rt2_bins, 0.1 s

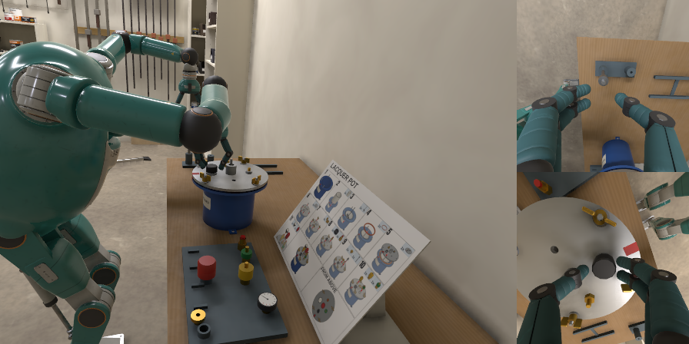R 436 -67 195, 1 0 -100, -91 42 -1, 39, tips 0 -29 146, 12 27 146, -12 28 147. L 395 423 249, 1 0 -100, 100 -1 1, 34, tips 0 26 145, 12 -25 147, -12 -25 146. Base. Camera 296 -1024 561, 27 89 -37, 96 -26 9

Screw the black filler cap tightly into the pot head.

0 128 128 128 127 128 171 177 128 128 128 128 128 128 128 128 128 128 128 128 128 128 128 186 128 128 128 128 128 128 128 128 128 128 128 128
